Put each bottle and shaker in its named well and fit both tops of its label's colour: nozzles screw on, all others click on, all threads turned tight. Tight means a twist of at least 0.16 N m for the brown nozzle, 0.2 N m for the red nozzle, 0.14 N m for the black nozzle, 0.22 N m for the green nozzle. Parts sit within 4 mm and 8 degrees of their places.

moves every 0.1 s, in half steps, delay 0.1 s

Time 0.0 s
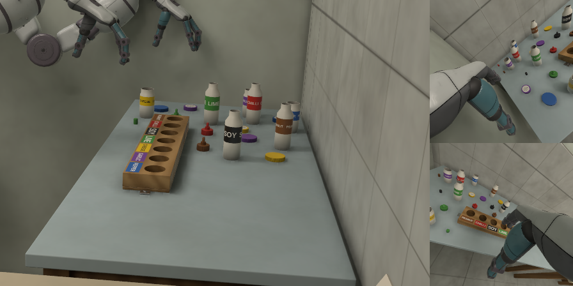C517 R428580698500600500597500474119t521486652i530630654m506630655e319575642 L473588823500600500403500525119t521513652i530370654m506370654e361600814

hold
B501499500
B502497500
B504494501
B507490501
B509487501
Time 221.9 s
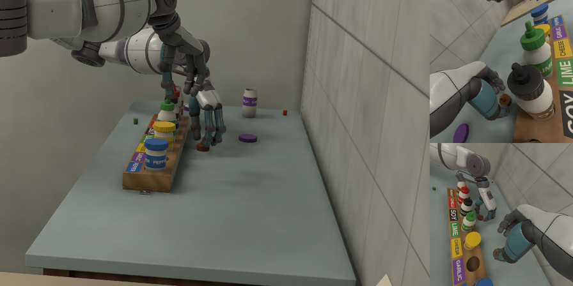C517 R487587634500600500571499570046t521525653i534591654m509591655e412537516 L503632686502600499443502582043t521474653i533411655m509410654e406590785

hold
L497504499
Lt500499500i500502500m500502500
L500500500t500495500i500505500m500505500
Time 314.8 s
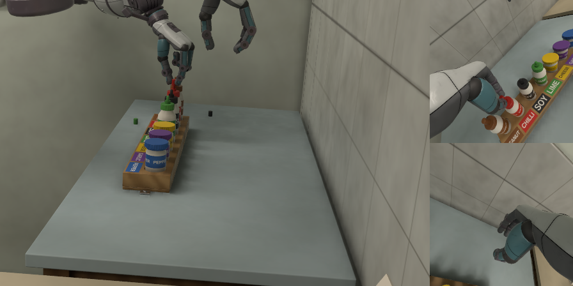C517 R511557629501600500598500482046t521524653i534591654m509591654e426522535 L480596708503600498410504543000t521457653i525430655m509444578e384544812

L500506500
hold
Li502515495
Lt502489497i502511496
Lt501496499i501504499
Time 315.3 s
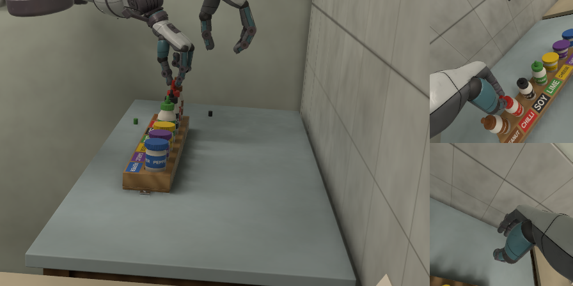C517 R511557629501600500598500482046t521524653i534591654m509591654e426522535 L480596708503600498410504543000t521457653i524429655m509444578e384544812

Lt500501500i500499500
hold
Lt500501500i500499500
hold
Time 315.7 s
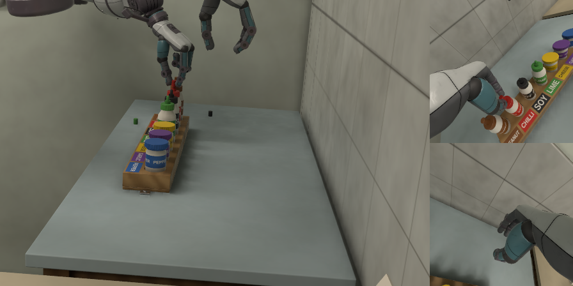C517 R511557629500600500598500482046t521524653i534591654m509591654e426522535 L480597708503600498410503543003t521458653i524427655m509444578e384544812

Lt500503500i499497500
Lt501506500i499493499m500502503
Lt501506500i499493499m500501505
Lt500503500i499496500m500501510
L500498500t499500500
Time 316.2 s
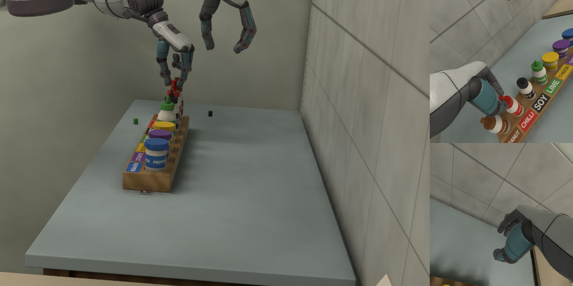C517 R511557629501600500598500482046t521524653i534591654m509591654e426522535 L480597708503600498410503543009t522463653i524422654m509445581e384544812

L500488500t500499500m500500504
L500476500m500500503
L498472501m500500503
L499476503t500499500i500503500m500500505
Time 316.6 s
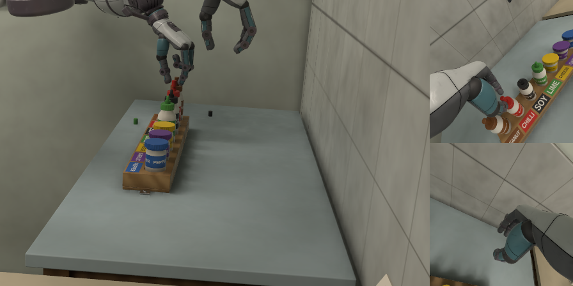C517 R511557629500600500598500482046t521524653i534591654m509591654e426522535 L480594708503600498410504543010t521463653i523421655m509446588e384543813

L500484500t500496500i501506500
L500492500
L500496500t500496500i501506500
Lt500496500i501506500
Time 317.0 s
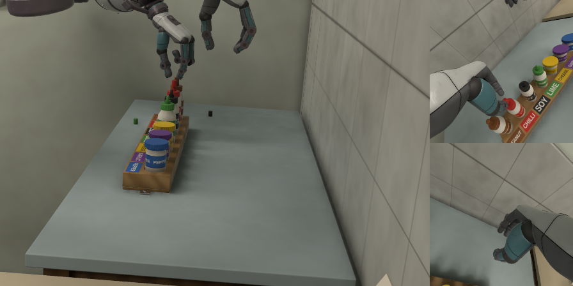C517 R511557629501600500598500482046t521524653i534591654m509591654e426522535 L480591708503600498410504543005t522461653i524425655m509446593e384543813

Lt500496500i501506500
Lt500496500i501506500
Lt500496500i501505500
Lt500496500i500504500
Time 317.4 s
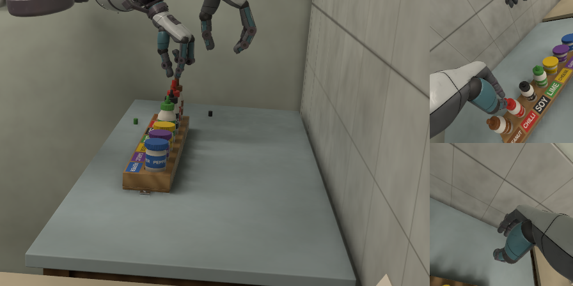C517 R511557629500600500598500482046t521524653i534591654m509591654e426522535 L480590708503600498410503543000t522456653i525432655m509446593e384543813

Lt500496500
L500502500t500496500
L500508500t500495500
L500514500t500497499i501504499
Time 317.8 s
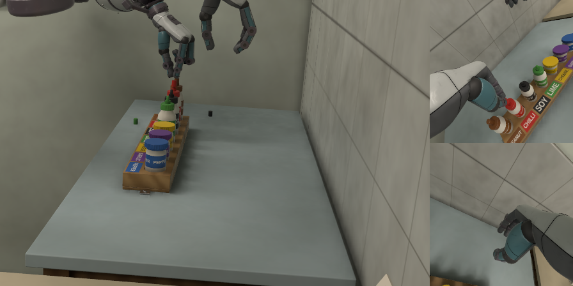C517 R511557629500600500598500482046t521524653i534591654m509591654e426522535 L480590708503600498410503543000t522453653i525435655m509446593e384543813

L500520500t500497499i501505499m500500497
L500526500t500497499m500501496
L500528500t501488496i502514495
L500530500t502483494i503516494m500500496
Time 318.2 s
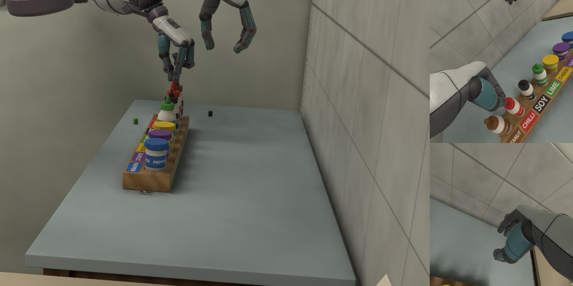C517 R511557629501600500598499482046t521524653i534591654m509591654e426522535 L480594708503600498410504543000t521452653i525436655m509446591e384543813

L500530500t501489497i501507498
L500534500t501487496i501507497m500499497
L500534500i500508497
L501530502t503473489i504524489m500500498
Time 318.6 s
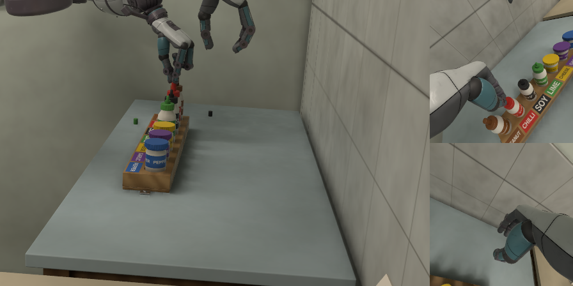C517 R511557629501600500598499482046t521524653i534591654m509591654e426522535 L480594708504600497410505542000t521452653i526437655m509446587e384543813

L501508502t504471488i505526488m500500496
L501482502
L500458500t504473489m500500496
L500444500m500499497
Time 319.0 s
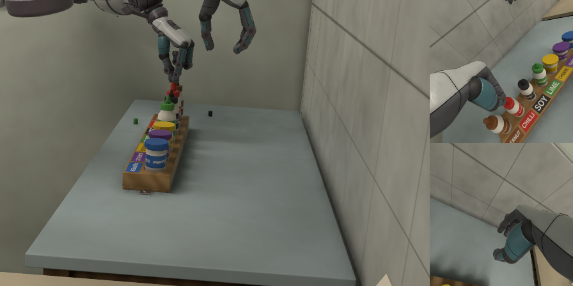C517 R511557629500600500598500482046t521524653i534591654m509591654e426522535 L480593708503600498410504543000t520449653i525437655m509445583e384543813

L497460499m500499497
L497486499
hold
Lm500500499
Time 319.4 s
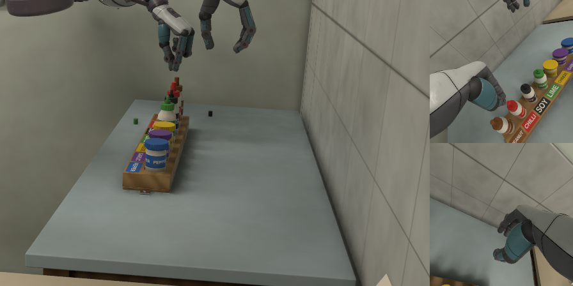C517 R511557629501600500598499482046t521524653i534591654m509591654e426522535 L479585708503600498410504543000t520449653i525437655m509444579e385542813

hold
Lt504477491i504523490m500499498
L503502510t503481492i503519492m500499500
L512506528t502496496i501501498m500501506
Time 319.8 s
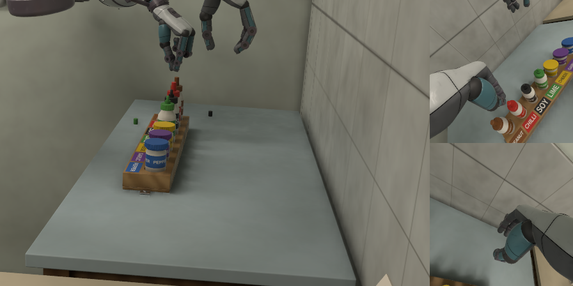C517 R511557629500600500598500482046t521524653i534591654m509591654e426522535 L480585708503600498410503543000t520449653i525437655m509444578e385542813

L521514550t500512499i497487500m500501509
L529520568t499519501i493481501m500502513
L535524583t500517502i497482502
L536524592t500509501i498490500m499500506
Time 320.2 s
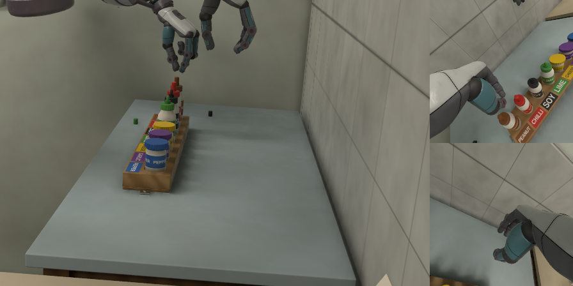C517 R511557629501600500598500482046t521524653i534591654m509591654e426522535 L483588718503600498410503543001t521457651i526427655m509445587e380536815

L538526595i499497500
L541524596502500499500i499500499m500500501
L540526594t500499500
L538526595i499501500
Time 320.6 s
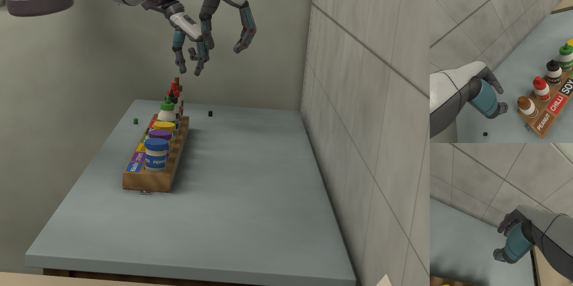C517 R511557629501600500598499482046t521524653i534591654m509591654e426522535 L491593738503600498410503543015t521466652i524417655m508445593e373528816

L537530593
L539532592
L538540591
L536546587t501499501
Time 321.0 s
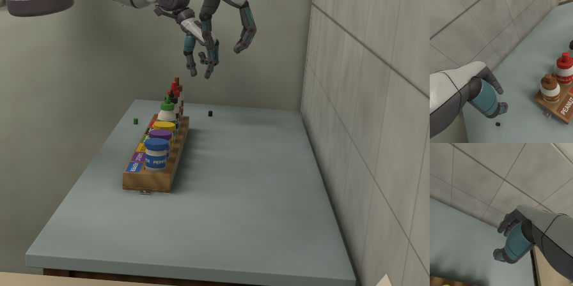C517 R511557629501600500598499482046t521524653i534591654m509591654e426522535 L499599758502600498410503543013t521465653i523418655m509446593e372526816

L533556580
L531568572
L524578560
L518584543
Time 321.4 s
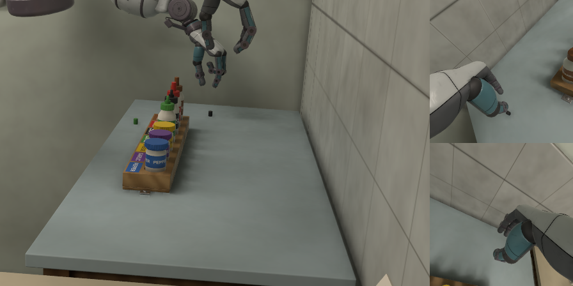C517 R511557629501600500598499482046t521524653i534591654m509591654e426522535 L506611776502600498410503543012t521464653i523418655m509446593e375531816

L511576526504498498500
L504560512
L500536504502500499500
hold
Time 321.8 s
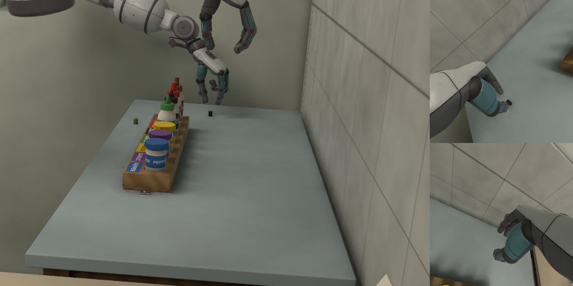C517 R511557629501600500598500482046t521524653i534591654m509591654e426522535 L508626782502600499410503543012t521464653i523418655m509446593e378539815

L500502500
hold
hold
L501516497
